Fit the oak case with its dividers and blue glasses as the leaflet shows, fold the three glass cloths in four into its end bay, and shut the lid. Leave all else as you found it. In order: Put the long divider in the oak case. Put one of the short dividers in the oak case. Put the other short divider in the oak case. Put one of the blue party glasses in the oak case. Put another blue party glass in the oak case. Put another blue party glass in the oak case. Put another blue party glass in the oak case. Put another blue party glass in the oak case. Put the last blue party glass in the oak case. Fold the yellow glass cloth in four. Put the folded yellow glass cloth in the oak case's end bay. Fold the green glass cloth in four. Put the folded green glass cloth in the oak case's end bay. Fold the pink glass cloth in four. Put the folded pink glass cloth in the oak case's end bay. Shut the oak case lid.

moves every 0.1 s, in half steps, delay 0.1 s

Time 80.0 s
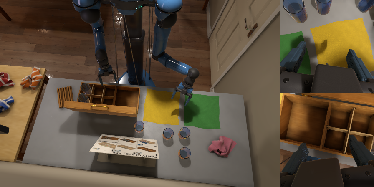C567 R446811402513586452403500474094e422772509 L572810366472582450413501550094e537788451

B500528495
B501521496
B501513498
B500506499
hold
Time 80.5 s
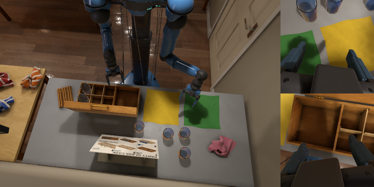C567 R455811402512587451403500475094e433772508 L581811363471582450414500551094e547788449

hold
hold
hold
hold
hold
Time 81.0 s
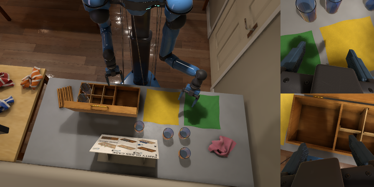C567 R454811402513586451403500475094e433772508 L580810363471582450414501551094e546788449

hold
hold
R495500497 L498500499
R492500493502502501500 L500500496
R488502484506506501500 L502502488500502500500
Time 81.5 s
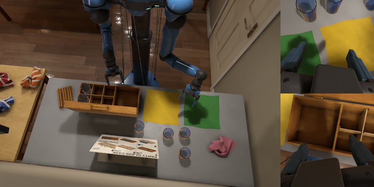C567 R454811401512587452403500476094e434772508 L580810363471582450414501551094e547788449

R483504477508510502500 L503504481501504498500
R474506468511512501500 L503506477503504499500
R466506461512514502500 L504506472503504499500
R458506455515518501500 L504508468503506499500
R452508449517520502500 L505510462502506496500
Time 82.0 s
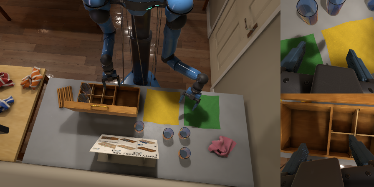C567 R446813392506592460401501488094e442781492 L581812356470583453416500555094e551788443

R444506452517520502500 L505510457502506496500
R436504463514518503500 L503510456504508497500
R426504481511516501500 L506510455503508499500
R418502497506514501500 L506510455503508499500
R416500505504512500500 L505510457504508497500
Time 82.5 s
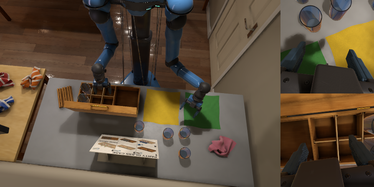C567 R427814384500596471400501504094e447786474 L582815344468585458421500561094e558787433

R413498505504510500500 L505510457502506496500
R413500505505510503500 L506510455502506496500
R413500505505510503500 L505510453504508497500
R414500508504510500500 L505512453504508497500
R415500511504512502500 L506512455504508497500
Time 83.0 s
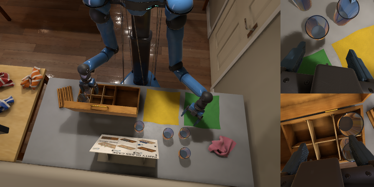C567 R403814386498597475401501514094e446788462 L584819331467587463425500566094e563784421

R418500517502510501500 L504512459502506496500
R420500525502510501500 L503514461501506498500
R418500531501510503500 L497520467501504498500
R418500531499508502500 L495528472501502498500
R420500530499508502500 L490534476
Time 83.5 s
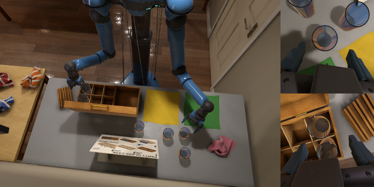C567 R380814393495597476403501523094e440788455 L583824321467588466429500570094e567780412

R421500528502510501500 L487538482
R424500527502510501500 L485538485500500500500
R428500527499508502500 L487536486
R438500523499506502500 L489530487
R448498520502506501500 L490526490
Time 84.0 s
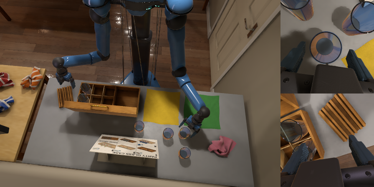C567 R360814401493597476405501530094e430787450 L580834317467588467429500570094e566779409

R459498517502506501500 L492522493
R468500512 L494516494
R478500507 L496510495
R486498504499502502500 L497506496
R494498503
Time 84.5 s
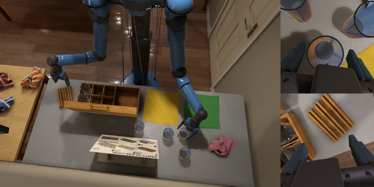C567 R352814404492597477406500533094e425786449 L578839315467588466429500570094e566778408

hold
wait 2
L500500500500500500493
hold
hold
L502498501500500500493
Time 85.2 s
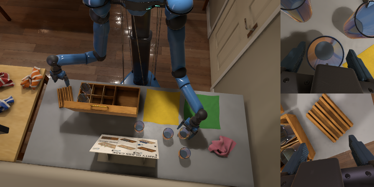C567 R352814404492597477406500534094e425786449 L578839315467588466429500570087e566778408

hold
L500500500500500500493
hold
L499500502500500500493
hold
